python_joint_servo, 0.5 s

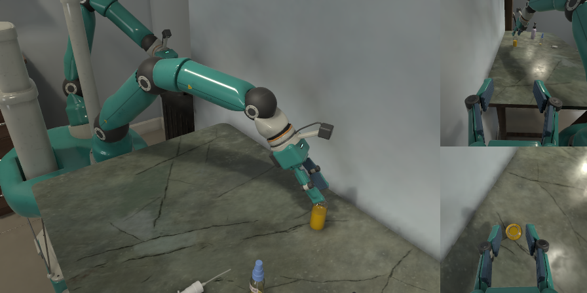R joints 66 23 57 -1 42 -10, 312 -832 106, 33 -55 -77, -86 -50 0, 40. L joints -38 18 125 98 42 45, 328 -192 182, 0 -98 -21, -100 0 0, 66. Torso joints 297. Camera -212 -1211 595, 48 70 -52, 82 -57 0
right.servo_j([1.158, 0.399, 0.994, -0.023, 0.740, -0.175])
right.gripper.move(0.040)
left.servo_j([-0.665, 0.319, 2.177, 1.719, 0.736, 0.778])
left.gripper.move(0.066)
torso.move(0.297)

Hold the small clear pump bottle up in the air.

right.servo_j([1.159, 0.436, 0.965, -0.019, 0.727, -0.178])
left.servo_j([-0.665, 0.320, 2.176, 1.718, 0.736, 0.778])
